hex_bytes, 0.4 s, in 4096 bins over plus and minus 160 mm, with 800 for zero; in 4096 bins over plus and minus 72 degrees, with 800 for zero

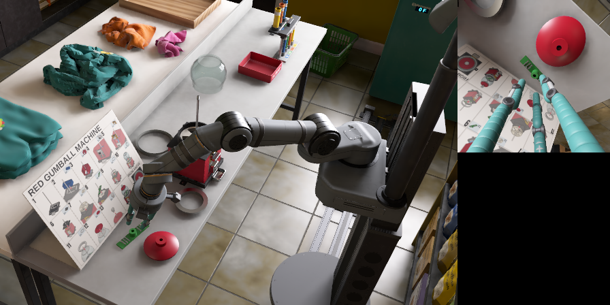R -193 1262 1017, -25 95 20, 76 32 -56, 38. Base. Camera 1362, 5 68 73, 100 -8 0

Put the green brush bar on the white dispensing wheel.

7F98488C9800800800B32800800800
